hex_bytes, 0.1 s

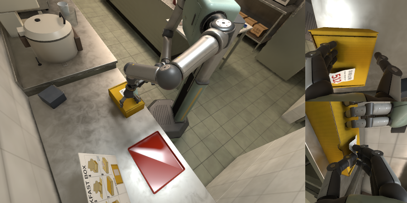R -10 864 732, -74 34 -57, -28 -94 -20, 0, tips 0 -7 144, 23 0 144, 0 6 147, -23 2 145. L -35 883 595, -7 100 -6, -80 -9 -59, 95, tips 0 58 145, 23 -55 147, 0 -55 147, -23 -59 146. Base. Camera 1780, 12 81 57, 99 -15 0

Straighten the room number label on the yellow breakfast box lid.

8018197FD800800800FFF8008008008008008008007F37F480080280D8008008008008008003BA8008008008008008008008008008008167FC800800800
